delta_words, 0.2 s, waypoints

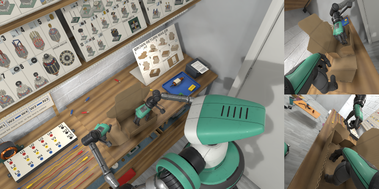R 20 1393 857, -2 100 1, -86 -1 -52, 48, tips 15 14 124, 24 78 126, 7 78 125, -10 40 67, -21 39 59. L -189 1326 716, 7 99 14, -37 15 -91, 16, tips 17 -25 106, 17 -69 107, 6 -43 74, -10 -40 66, -21 -39 59. Base. Camera 1410, 1 79 61, 100 -1 0

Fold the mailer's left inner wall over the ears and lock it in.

R down 8 tipnear 1 close 15t502506500i500500499m500501500r500500500l500500500 L left 18 down 3 near 10 tipaway 1 cw 18 open 1t500500500i500500500m500500500r500500500l500500499 B500500500
